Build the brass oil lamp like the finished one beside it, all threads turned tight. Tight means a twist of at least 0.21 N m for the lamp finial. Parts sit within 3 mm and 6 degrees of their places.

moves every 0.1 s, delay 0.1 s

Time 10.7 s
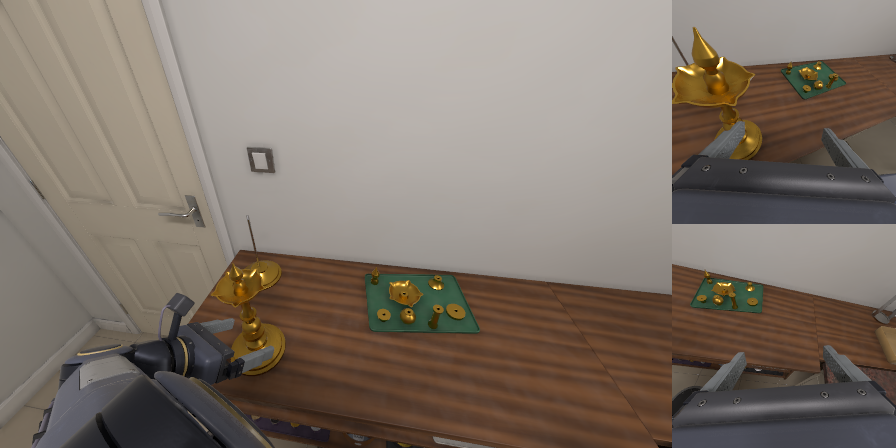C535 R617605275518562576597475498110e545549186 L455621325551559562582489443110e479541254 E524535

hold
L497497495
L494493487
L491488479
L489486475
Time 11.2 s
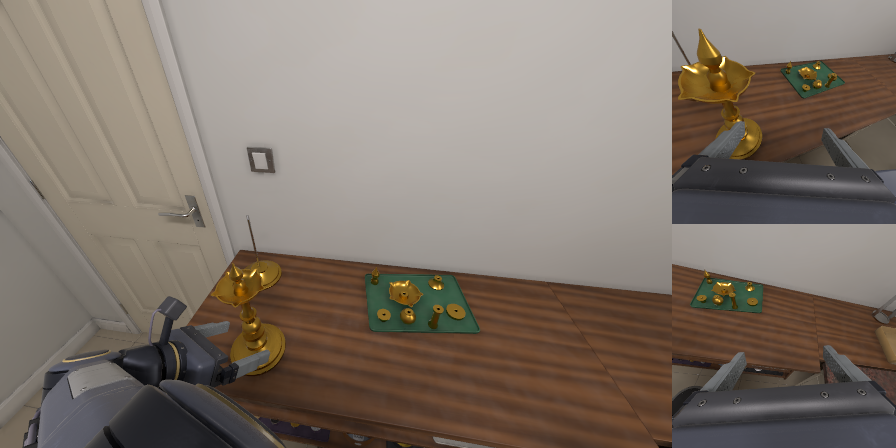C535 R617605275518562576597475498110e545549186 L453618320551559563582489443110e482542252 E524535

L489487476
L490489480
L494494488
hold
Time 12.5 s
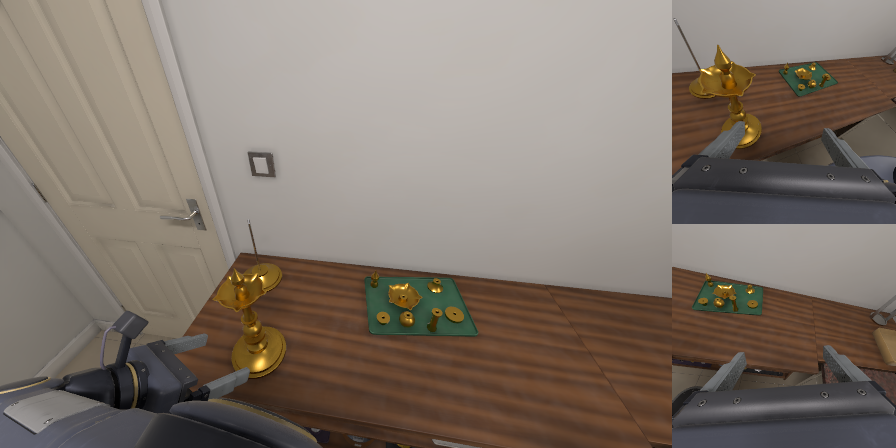C535 R617605275518562576597475498110e544549186 L449613311551559562582489443110e485543252 E524535

R500486500e501484500 L500486500e499483501
hold
hold
hold
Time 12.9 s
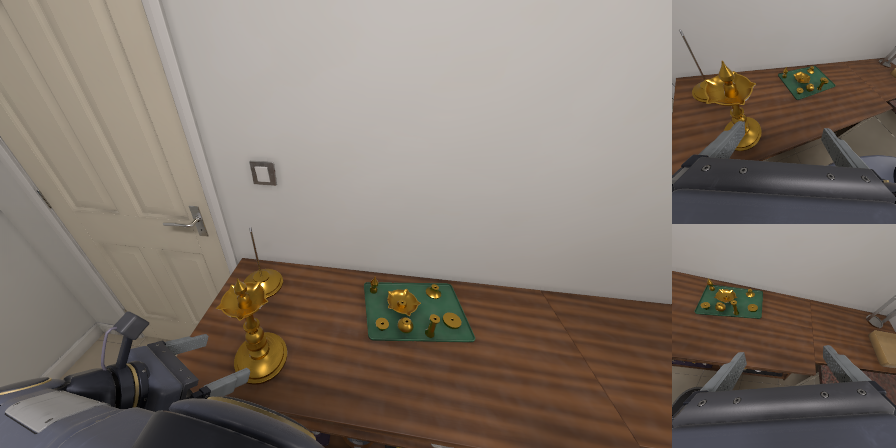C535 R617605275518562576597475498110e545549186 L449614311551559562582489443110e485543253 E524535

hold
hold
B501502501
B503509506
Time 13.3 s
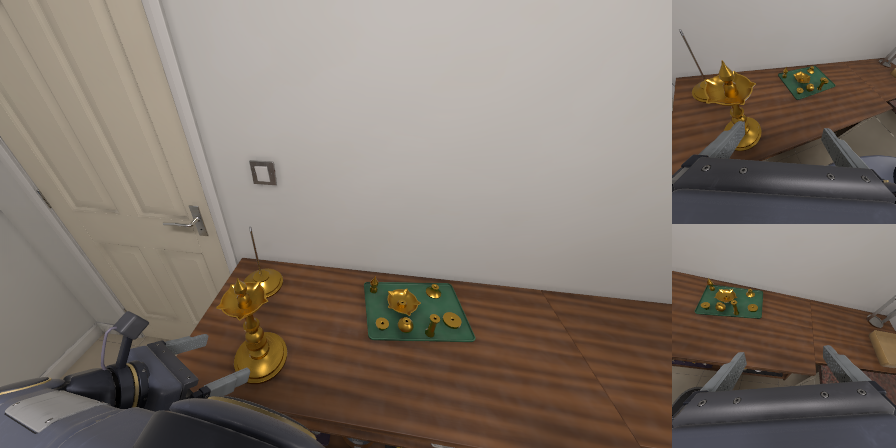C535 R617605275518562576597475498110e544549186 L449613311551559563582489443110e485543253 E524535

B506521513
B509534521
B512545528
B515554534
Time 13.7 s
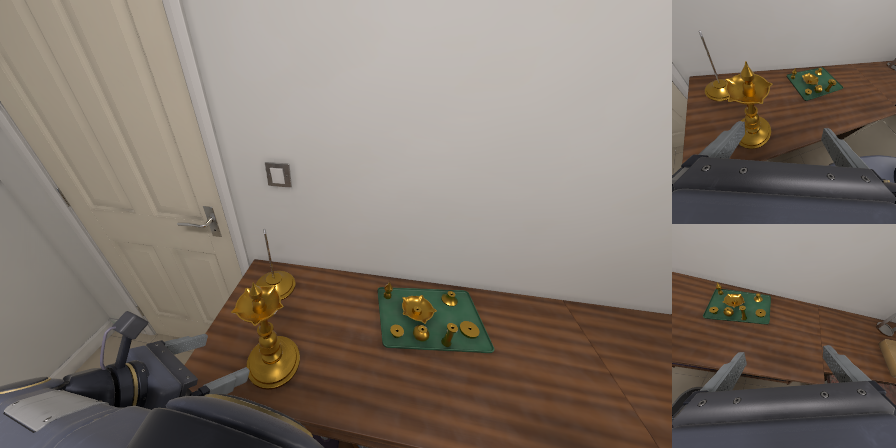C535 R616605275518562576597475498110e543549187 L449613311551559563582489443110e484542253 E524535

B516558536
B516560538
B516561538
B515558536
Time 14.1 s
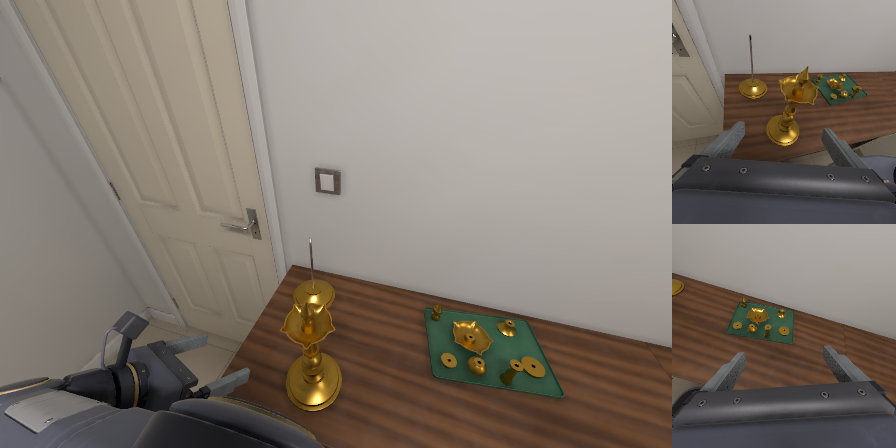C535 R617605275518562576597475498110e546549183 L449613311551559563582489443110e488543250 E524535

B514551532
B512541526
B509530519
B505519512
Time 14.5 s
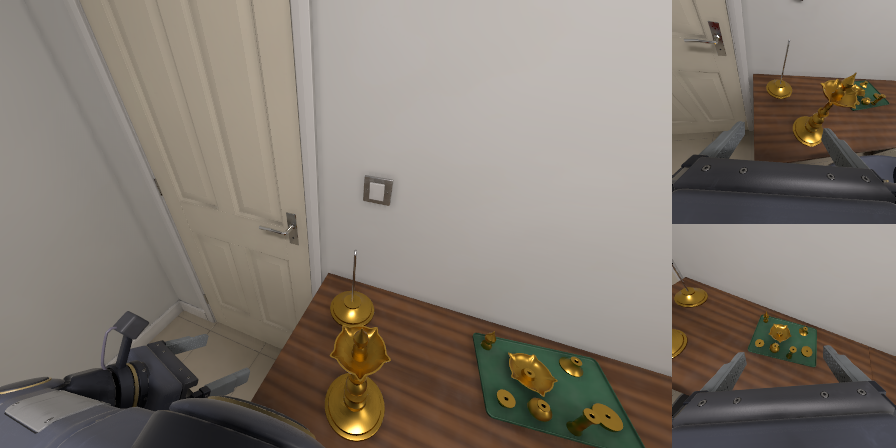C535 R617605275518562576597474498110e545549185 L450613311551559562582489443110e486543252 E524535

hold
R501500498
hold
hold
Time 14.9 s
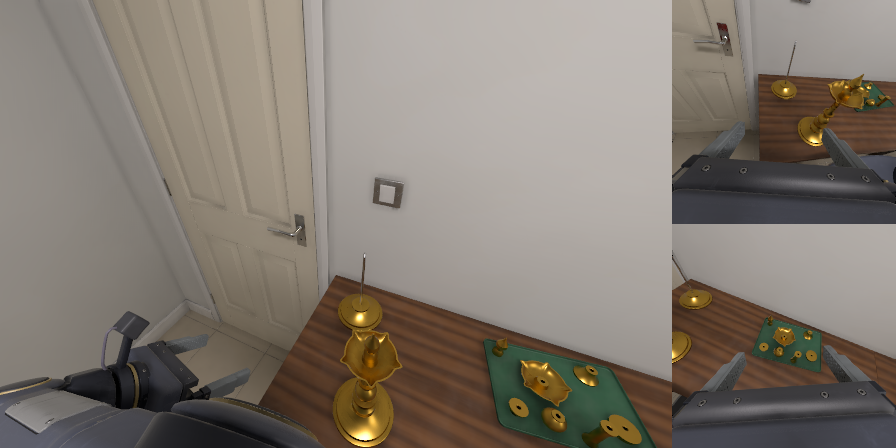C535 R617605275518562576597475498110e544549186 L449613311551559562582489443110e485543253 E524535

hold
E496501
E477504
E446508
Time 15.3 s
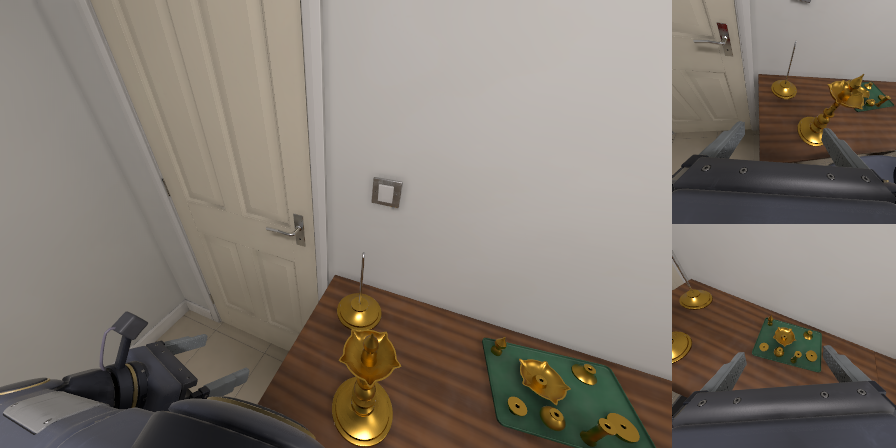C535 R615605278516562577597475500110e546549187 L447613310549559564583489445110e484543252 E523535

E412513
E387517
E378519
E388518
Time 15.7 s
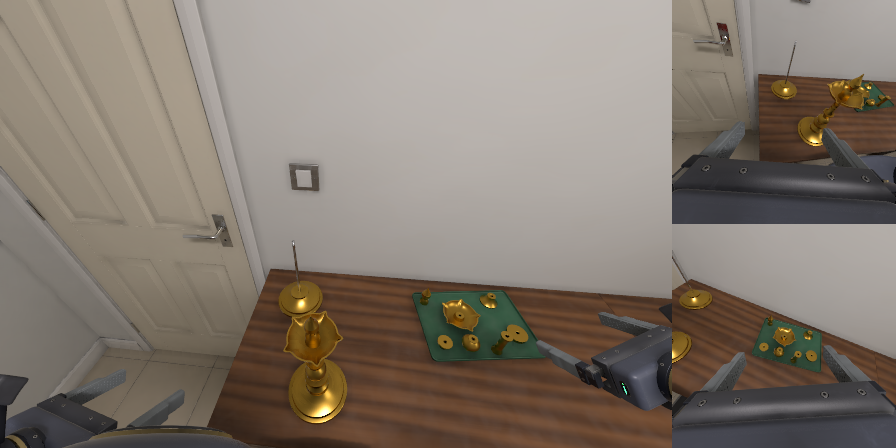C539 R585604322484562577588475540110e558548211 L418612283519559578598489484110e476541245 E499539

E413514
hold
hold
hold
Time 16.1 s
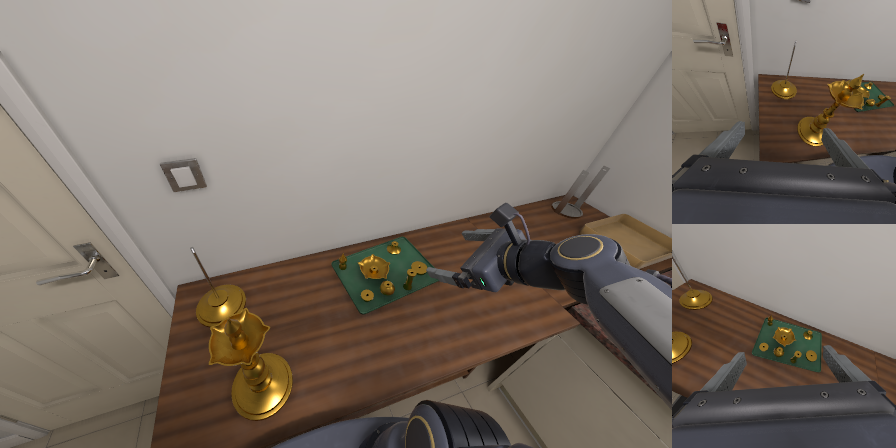C541 R554603344462562568573475564110e561547230 L406611258495559581599489513110e472540239 E482541

hold
hold
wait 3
R500499502
R500498506501500499500
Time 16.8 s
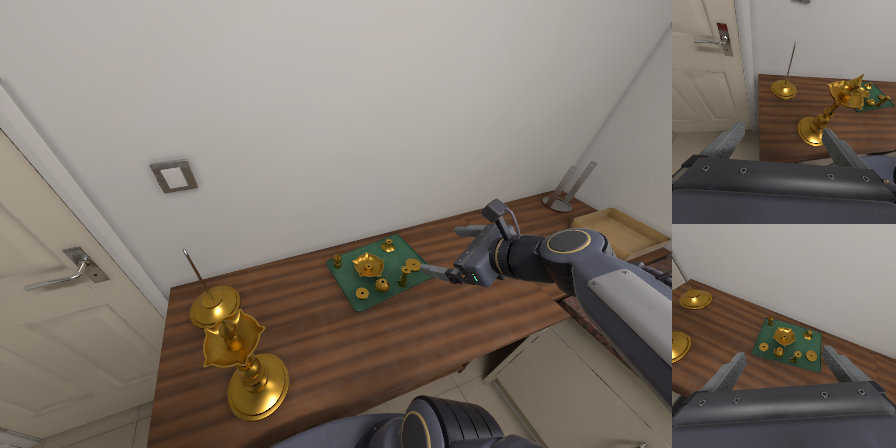C541 R553603345461562568572475564110e561546231 L406611257495559580598489514110e472540238 E481541

R499498512502500498500
R498497517502500497500e499493515
R498496523503500497500e497490521
R498495528503500497500e499490525
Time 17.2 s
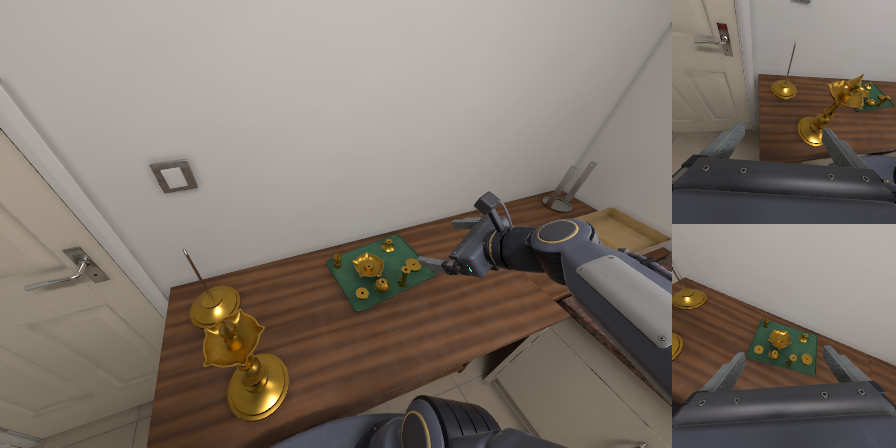C541 R553601352464561570571470563110e561544237 L406611257495559581598489514110e472540238 E481541

R496496533504500496500e501491529
R495497538505501496500e502491534
R493498542505501497500e503491538
R492500546505500497500e504493542
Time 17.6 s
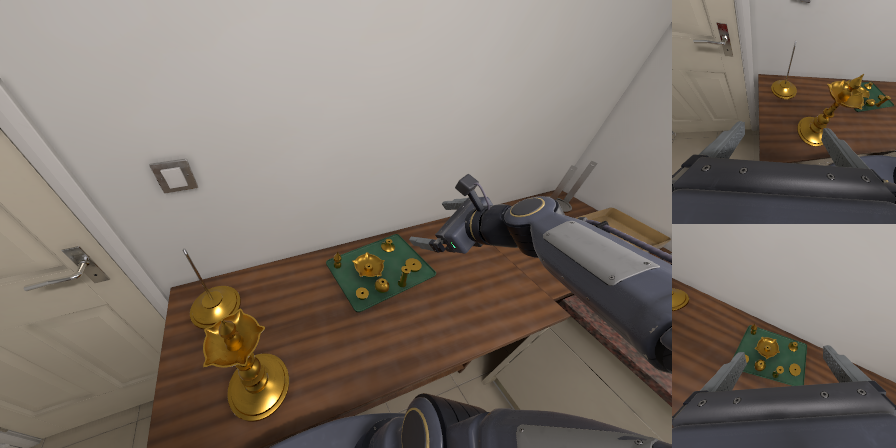C541 R551600365467560573570463561110e561541247 L406611257495559581598489514110e472540238 E481541

R490504549505500497500e505496546
R488507551505501498500e507500549
R487510552505502500500
R487514552505503501500
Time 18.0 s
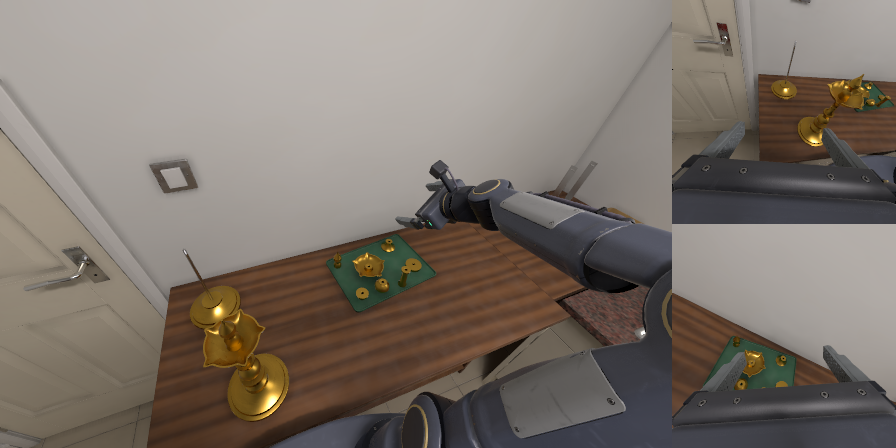C541 R547603387469556577569457558110e564539267 L406611257495559581598489514110e472540238 E481541

R487518551505504502500e511512553
R489521549504505503500e514517552
R493525546502507505500e515522550
R493528543501508506500
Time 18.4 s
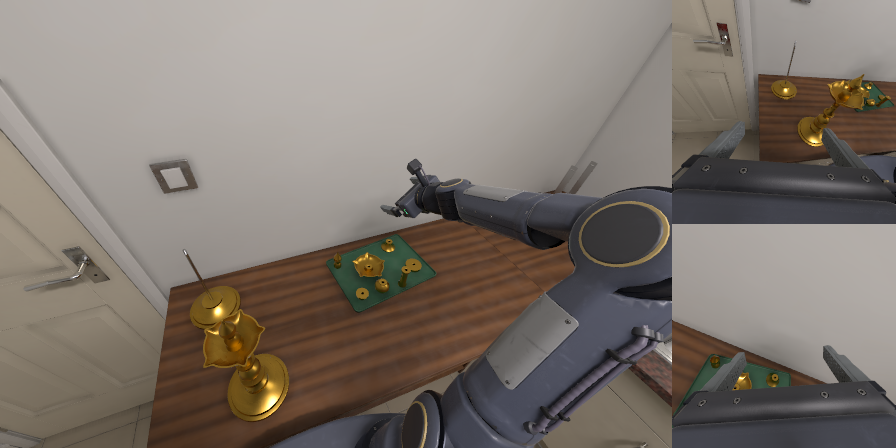C541 R542613411473550582575458550110e570546295 L406611257495559580598489514110e472540238 E481541

R496532540499509507500
R500535536498510507500
R502537530497511507500e519539538
R505541525495512508500e521542534
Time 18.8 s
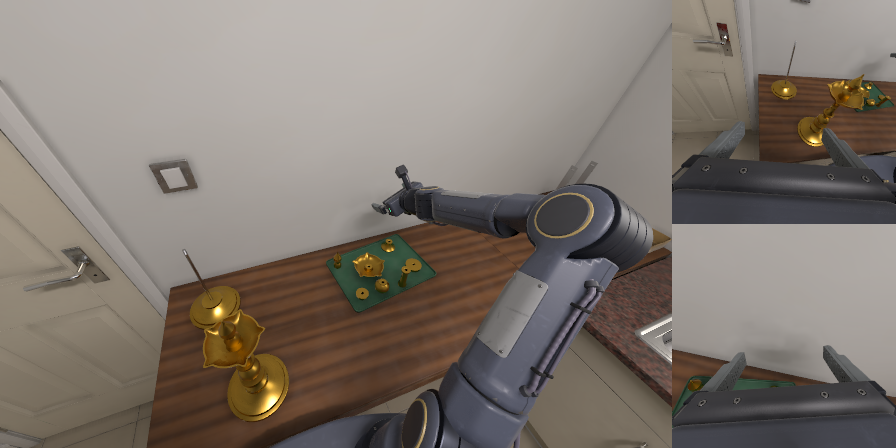C541 R541629427480550584586467540110e577561313 L406611257495559580598489514110e472540238 E481541

R507542520494512508500e519542529
R508542515493512508500e516542525
R509541510492512508500e515540520
R509540506491511508500e514539516
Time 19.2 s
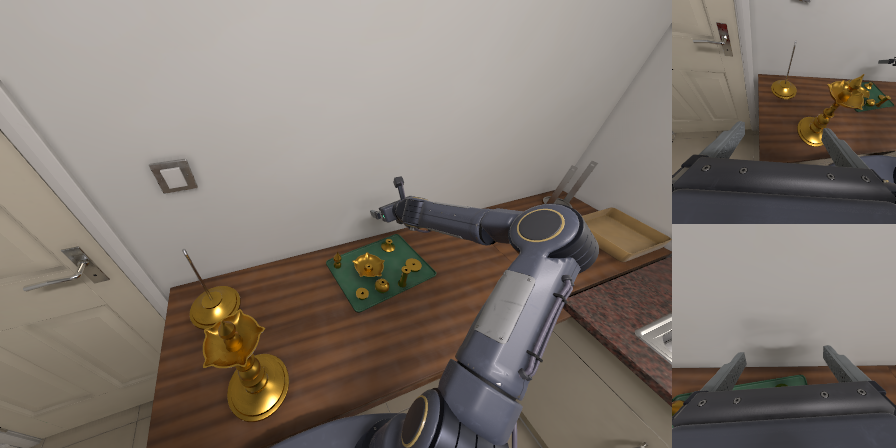C542 R545647434488557581595482526110e584578324 L406611257495559580598489514110e472540238 E481541

R509537503491509507500e511535513
R508535500492508506500e509532510
R506529499493507505500e507527507
R505526497493506505500e506524505
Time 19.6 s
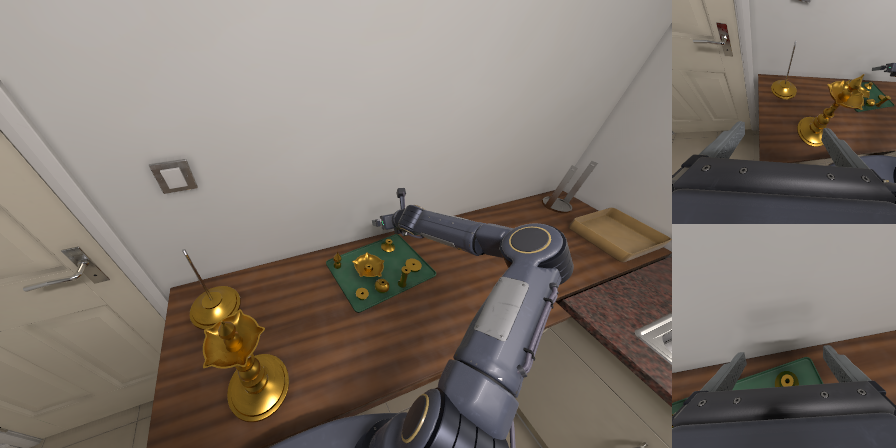C541 R548663435492566574599494516110e588593329 L406611257495559580598489514110e472540238 E481541

R504519497495505504500e505519503
R502514497496504503500e503513502
R500508498498502502500e502508501
R500503498
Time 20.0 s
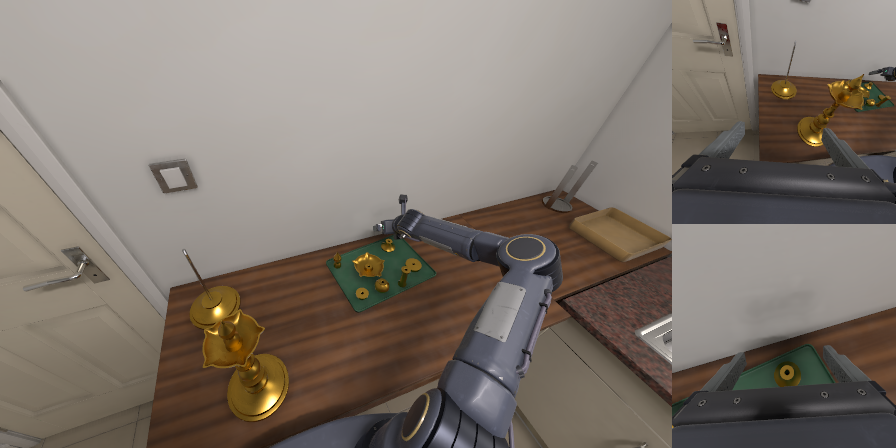C541 R549670434493571570599500510110e589599330 L406611257495559580598489514110e472540238 E481541

hold
hold
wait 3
R499498498
R499497498
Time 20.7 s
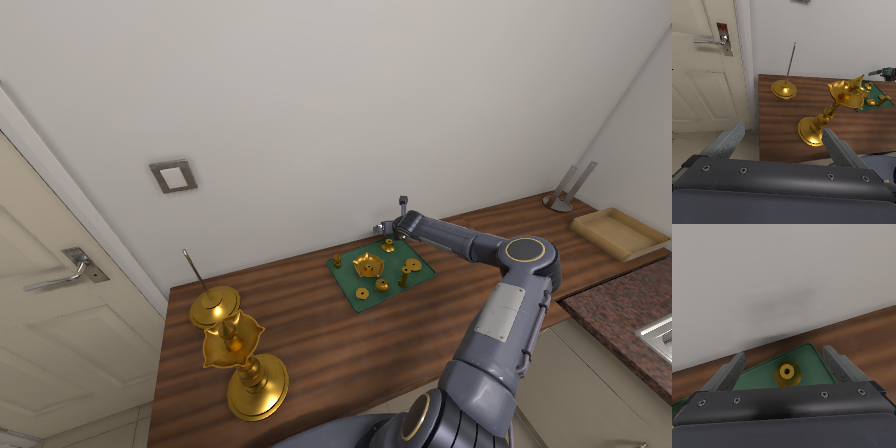C541 R549670434493571571599500510110e589599330 L406611257495559580598489514110e472540238 E481541

hold
R500498498
hold
R500499499500500500460
R500505498500500500460
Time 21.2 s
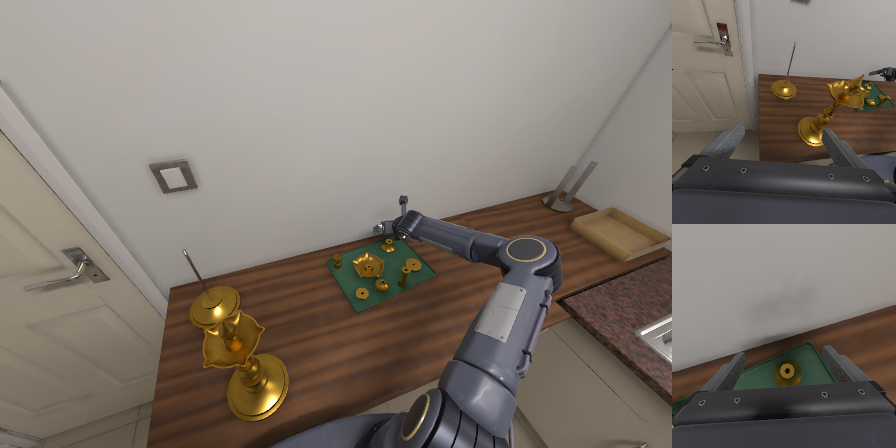C541 R549670434493570571599500510110e590598330 L406611257495559580598489514110e472540238 E481541

R500515496500500500460
R501522496500500500460
R501525497500500500460
R500522498500500500473
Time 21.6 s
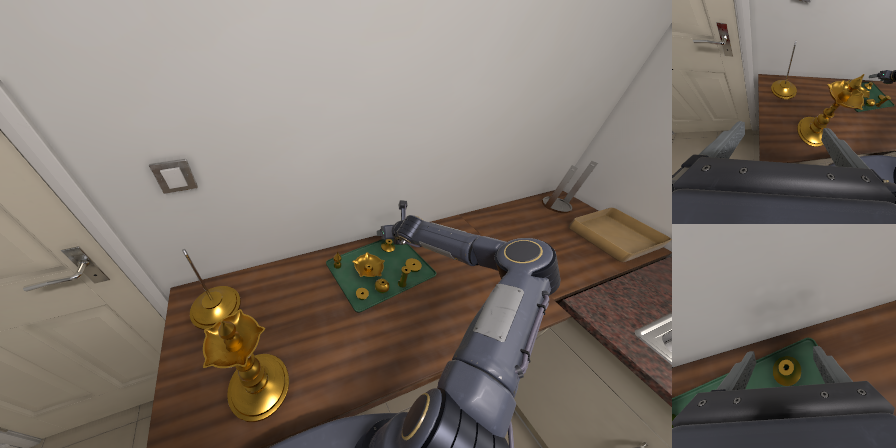C541 R550677433493571570599500510067e590603331 L406611257495559580598489514110e472540238 E481541

R499517498
R499509499
hold
hold
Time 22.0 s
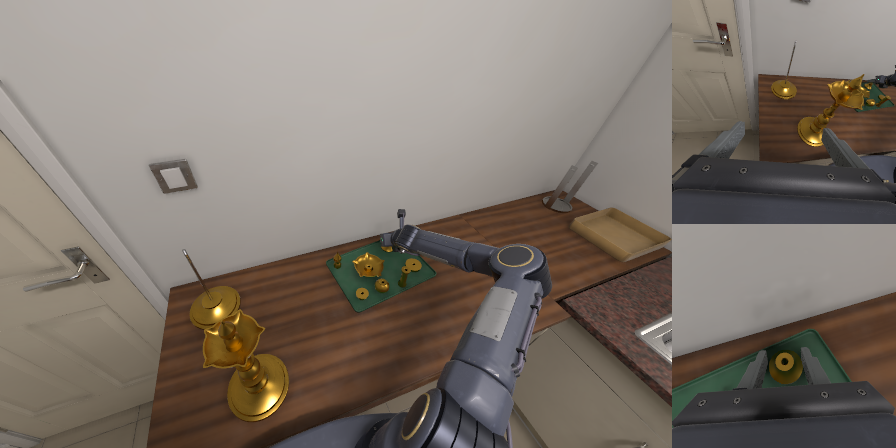C541 R550684433493571570599500510048e590606331 L406611257495559580598489514110e472540238 E481541

R500498499500500500460
R500498499500500500460
R500498499500500500466
hold
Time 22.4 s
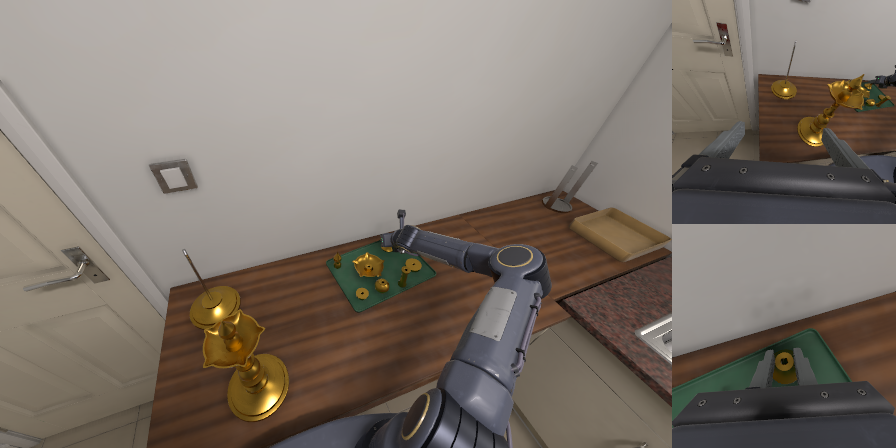C541 R550684433493571570599500510025e590607332 L406611257495559580598489514110e472540238 E481541

hold
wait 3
R497483497
R492467495500498500500
R479458490501495500500e500474493
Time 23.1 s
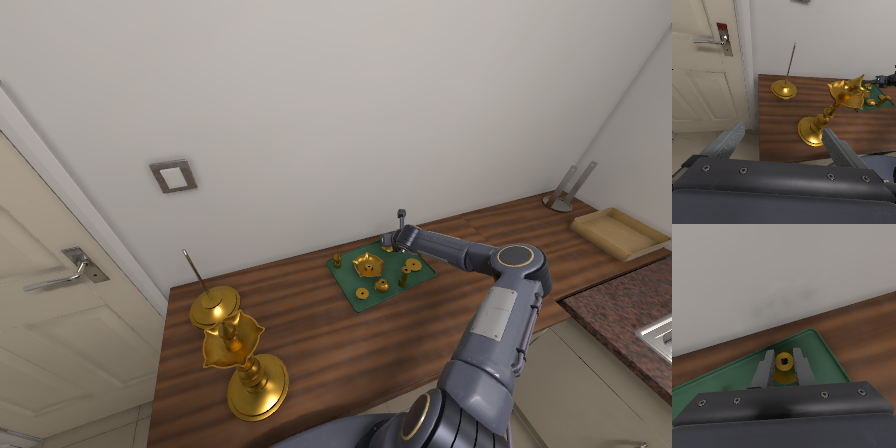C542 R549680432492571570599500511025e589601330 L406611257495559580598489514110e472540238 E481541

R467460484501492500500e499476493
R457467479500490500500e495478496
R452475476500489500500e493483499
R450478475500489500500
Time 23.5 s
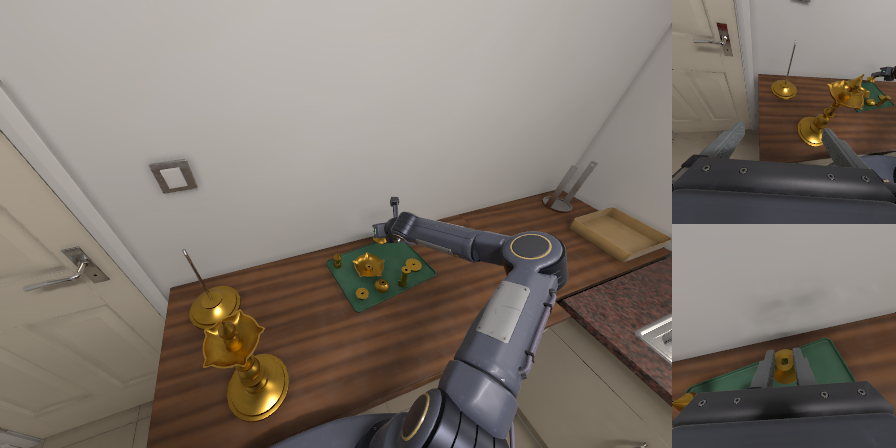C541 R535665426484571568597500523025e588592328 L406611257495559580598489514110e472540238 E481541

R450478475500488500500
R451478476500488500500
R449478475501488500500
R450478475501489500500e488491504
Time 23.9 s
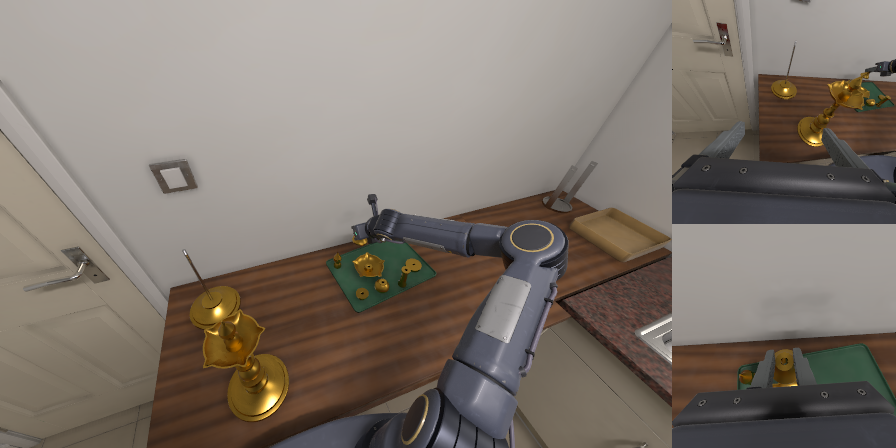C542 R516657417474571565593500537025e585587329 L406611257495559580598489514110e472540238 E481541

R451478475500489500500e487494505
R451478474500488500500
R451478475500488500500
R450478474500488501500
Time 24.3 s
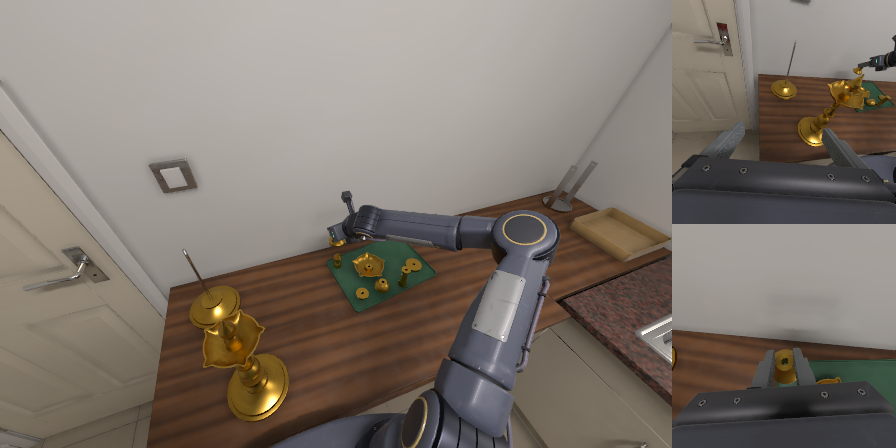C542 R492647405462571559584500554025e577582331 L406611257495559580598489514110e472540238 E481541

R450479474500489501500
R452479475501489500500e480498510
R451478474501488500500
R452479475500488500500
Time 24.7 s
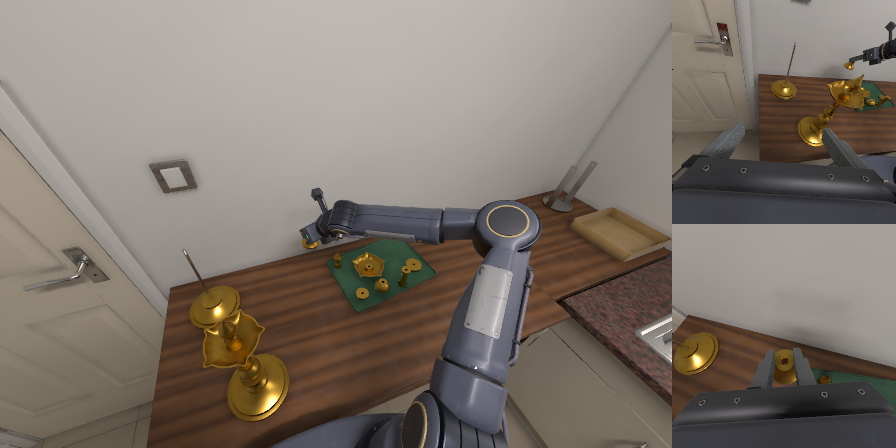C541 R471639394452571552573500568025e568581335 L406611257495559580598489514110e472540238 E481541

R452478474500489500500
R452478474500489501500
R452478474500488501500e471504510
R452479475500488500500e469505510
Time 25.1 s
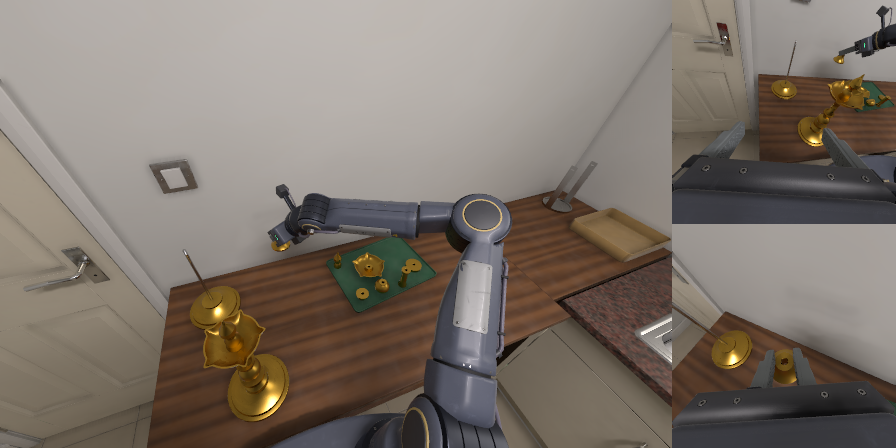C541 R450630384444571543561500579025e556581339 L406611257495559580598489514110e472540238 E481541

R453479475501489500500e466503508
R452478474501489501500
R452478473500489501500
R453478474500489501500
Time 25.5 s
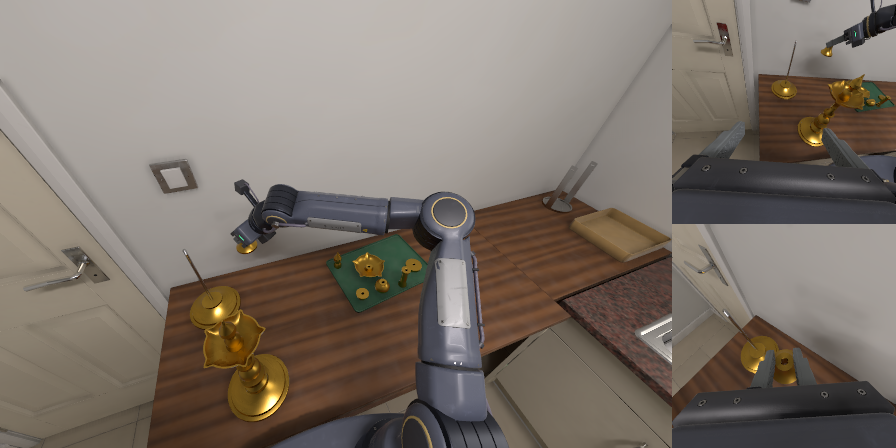C541 R429622373438571533546500589025e541582342 L406611257495559580598489514110e472540238 E481541

R454478475500489501500
R461482478500490500500
R472487484501493500500
R486492491501496501500
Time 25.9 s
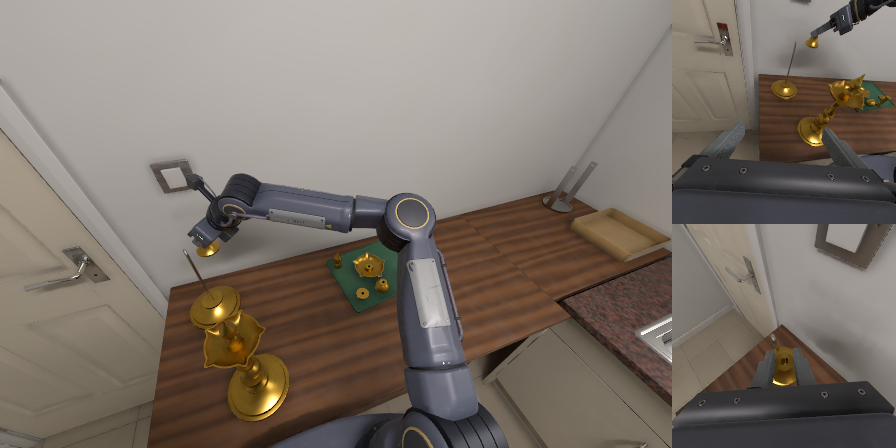C541 R411614364433571522532500595025e526583341 L406611257495559580598489514110e472540238 E481541

hold
hold
hold
R501498499
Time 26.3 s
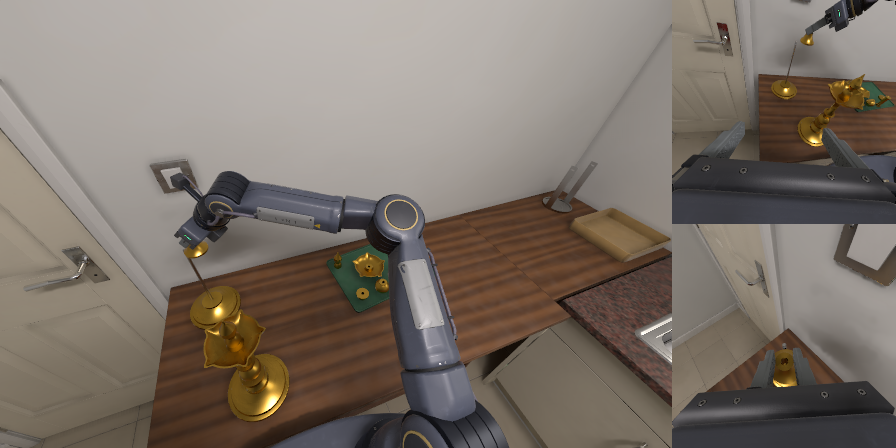C541 R408613362432571521530500595025e525583341 L406611257495559580598489514110e472540238 E481541

hold
hold
R502498499
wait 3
R490499502
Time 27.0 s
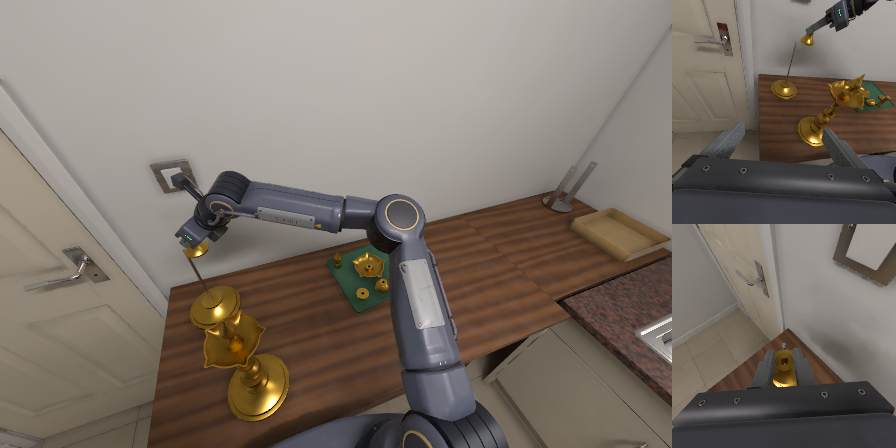C541 R409613362432571521530500595025e525583341 L406611257495559580598489514110e472540238 E481541

R479499506
R476500506
R482500505
R490500502500500500500
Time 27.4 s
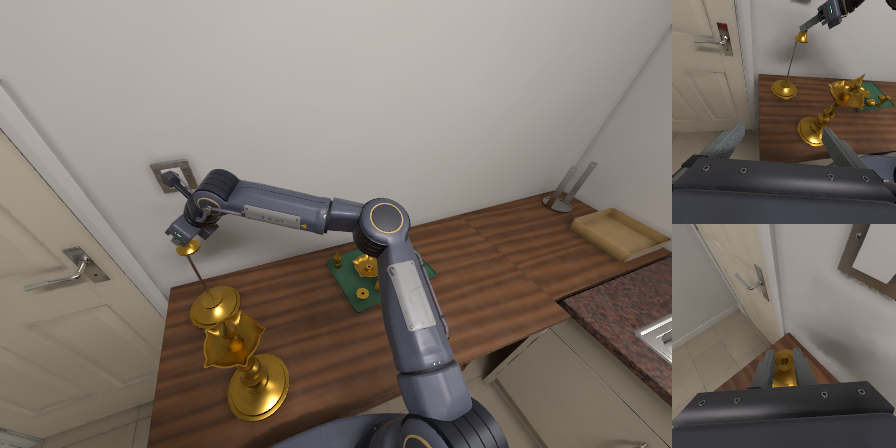C541 R401614365433571521530500595025e516585340 L406611257495559580598489514110e473540238 E481541

R496501501
R499503499
R501505500
R501514499
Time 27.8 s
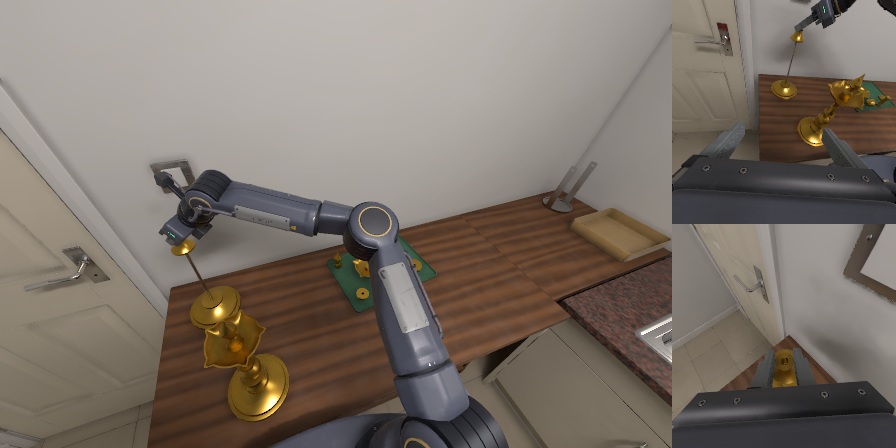C541 R398615366433571521530500595025e514587340 L406611257495559580598489514110e472540238 E481541

R501520499
R501516499
hold
hold
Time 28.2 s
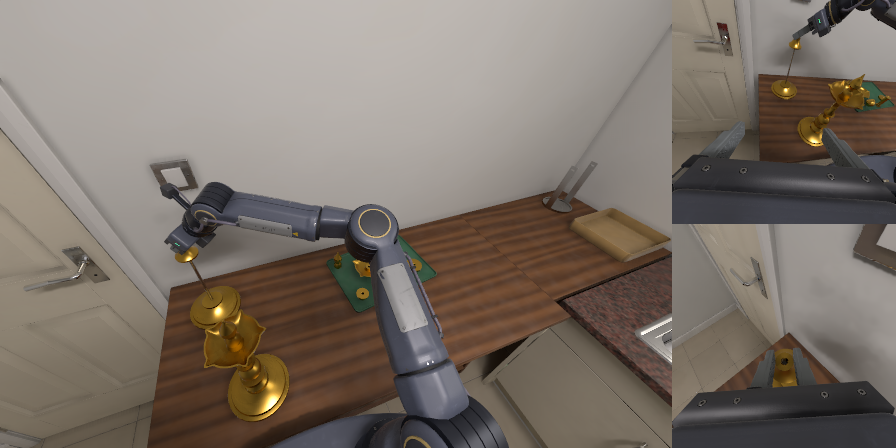C542 R398622366433571521530500595025e515589341 L406611257495559580598489514110e472540238 E481541

hold
hold
R502512499
R501526499
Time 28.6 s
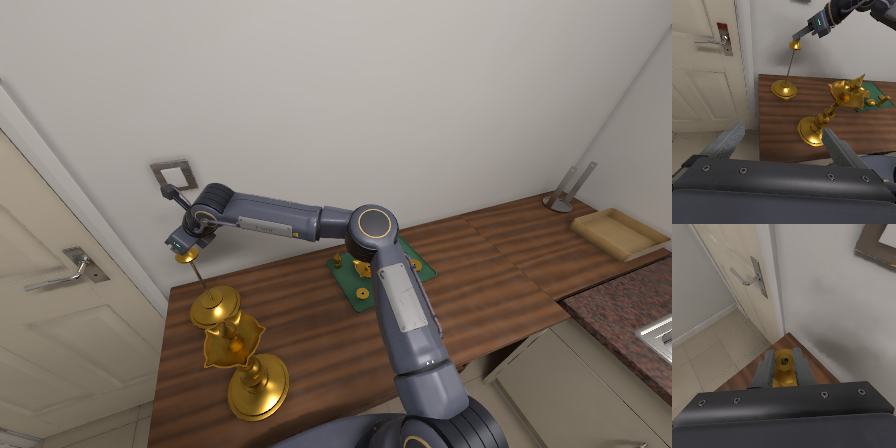C541 R398624366432571521530500595025e515589342 L406611257495559580598489514110e472540238 E481541

R502537500
R502539499
R502539499e500518506
R501540499e499522506
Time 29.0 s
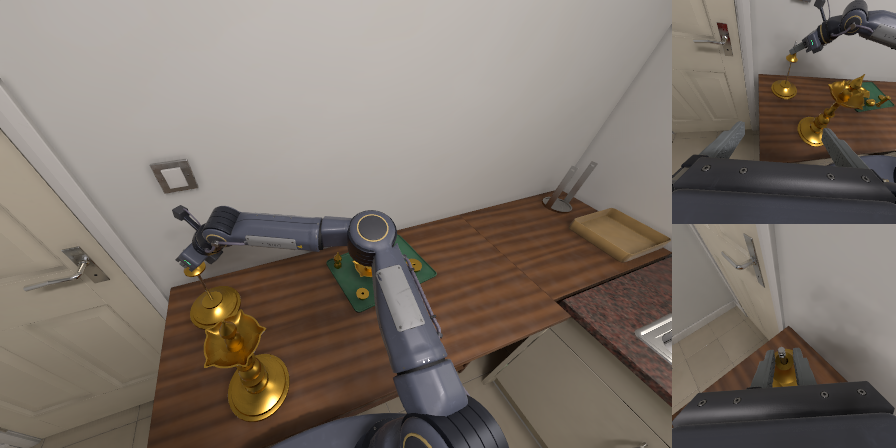C541 R398641366433571521530500595025e516596344 L406611257495559580598489514110e472540238 E481541

R501539499
R501538499
R502539499
R501540499
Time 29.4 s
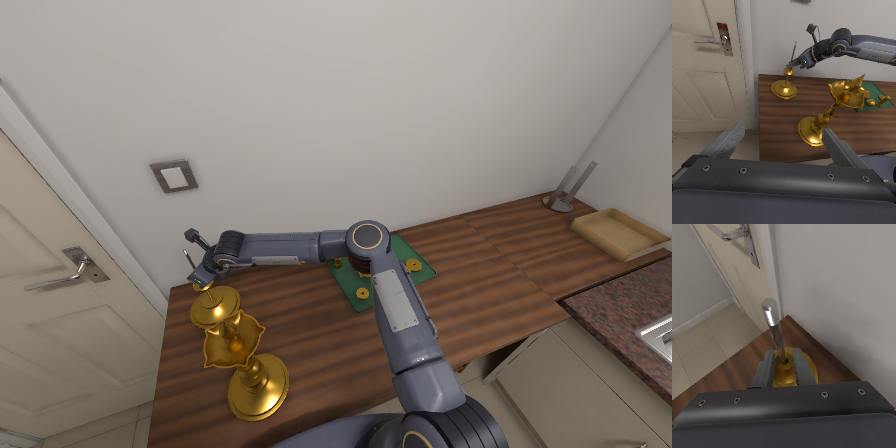C541 R398658366433571521530500595025e515605346 L406611257495559580598489514110e472540238 E481541

R501536499
R501530499
R502521499
R502512499
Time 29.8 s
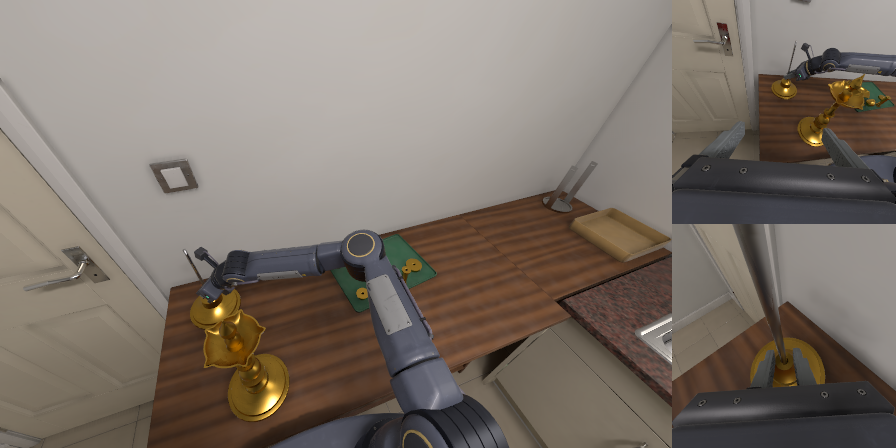C542 R398672366433571521530500595025e514611346 L406611257495559580598489514110e472540238 E481541

R501505499
hold
hold
R501499499500500500519
hold
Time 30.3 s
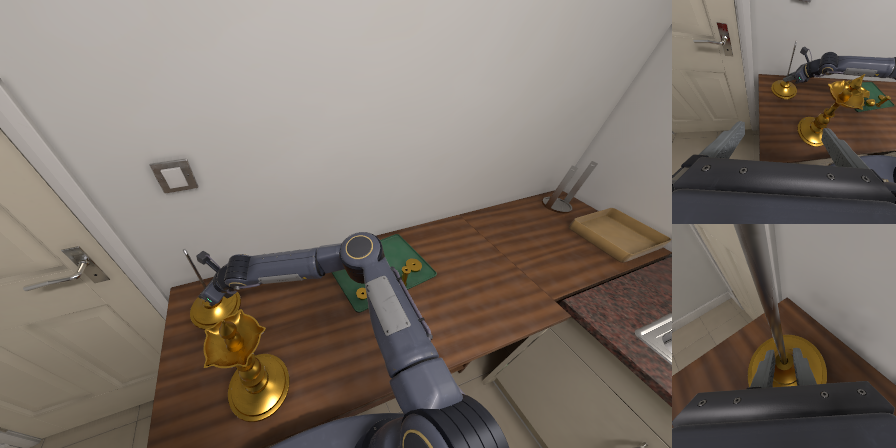C541 R398674366432571521530500595025e513612347 L406611257495559580598489514110e472540238 E481541

hold
hold
R503499499
R516494495
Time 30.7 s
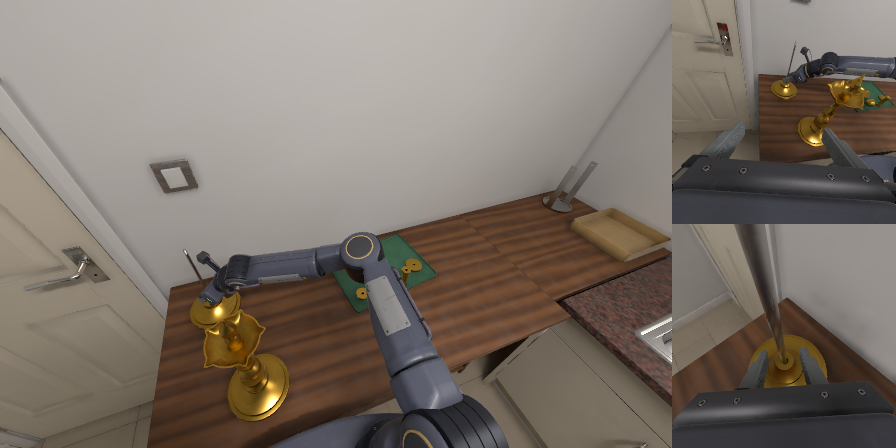C541 R398674366432571521530500595044e514612347 L406611257495559580598489514110e472540238 E481541

R531488491
R544484490500501500500
R550483492e547480504
R555484498e552481501
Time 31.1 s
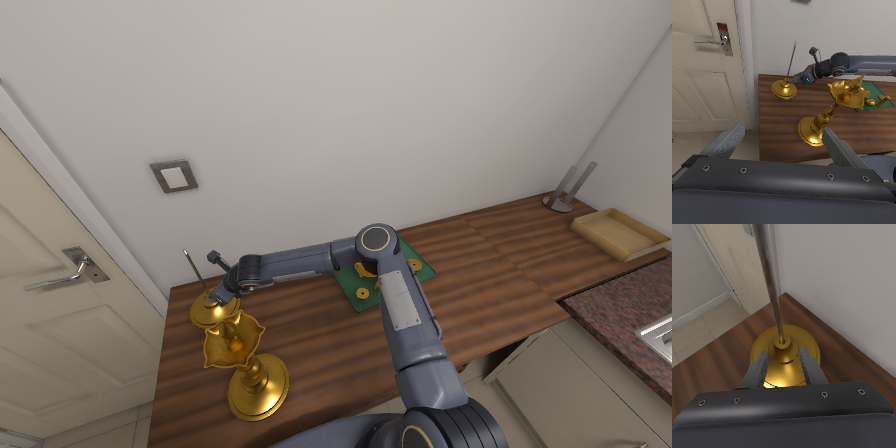C541 R412669362433571522531500595044e530603349 L406611257495559580598489514110e472540238 E481541

R555487504500500499504e552484498
R555489511e552487495
R552491516499501500507e549490492
R553493520e548495490
